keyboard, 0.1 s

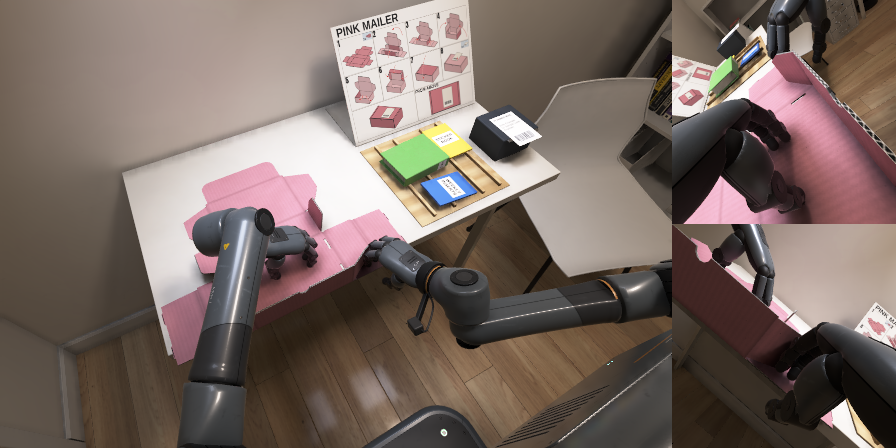R 90 704 386, -24 93 29, -58 -38 72, 35, tips 17 21 123, 26 72 125, 6 73 125, -15 73 121. L -95 702 395, 0 100 2, -85 1 -53, 57, tips 14 -9 123, 27 -82 125, 6 -82 125, -16 -83 121. Base. Camera 1501, 0 81 59, 100 0 0

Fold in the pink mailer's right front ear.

R> a8 r5 w1 k3 l2 L> x3
